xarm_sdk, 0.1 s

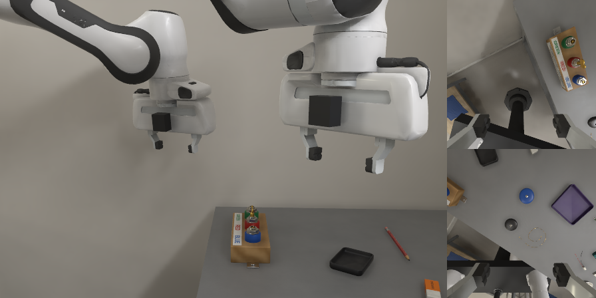R 632 -227 271, 0 0 -100, 0 -100 0, 80. L 652 228 219, 10 5 -99, 41 -91 0, 80. Camera 186 -541 381, 61 77 -19, 79 -62 0
right.set_servo_cartesian([632.0, -227.2, 271.3, 180.0, 0.0, 0.0])
right.set_gripper_position(850)
left.set_servo_cartesian([652.4, 227.6, 219.2, -179.9, -6.6, 24.0])
left.set_gripper_position(850)

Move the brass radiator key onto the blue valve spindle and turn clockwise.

right.set_servo_cartesian([632.1, -227.1, 271.2, 180.0, 0.0, 0.0])
left.set_servo_cartesian([680.2, 188.6, 196.1, -180.0, -8.8, 30.1])
left.set_gripper_position(425)
